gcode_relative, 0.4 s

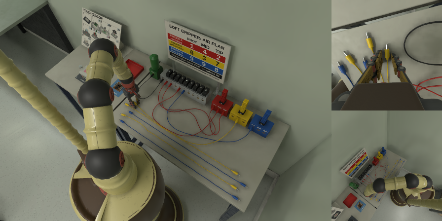R 340 511 860, 0 0 -100, 99 14 0, 27. Base. Camera 109 -364 2135, 24 47 -85, 81 -57 -9

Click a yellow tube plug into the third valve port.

G91 G1 X-0.2 Y-0.3 Z-0.8 A-0.2 B0.1 C0.0 S17.2
